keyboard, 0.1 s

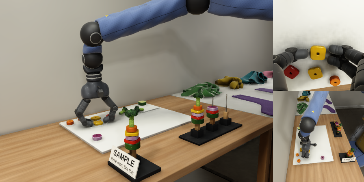R -169 336 945, 1 100 1, -93 1 -37, 42, tips 0 -33 159, 15 32 160, -15 31 160. Camera 349, -1 21 98, 100 4 0

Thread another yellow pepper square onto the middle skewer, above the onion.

> x1 thumb 0 4 0 index 0 -2 0 middle 0 -2 0
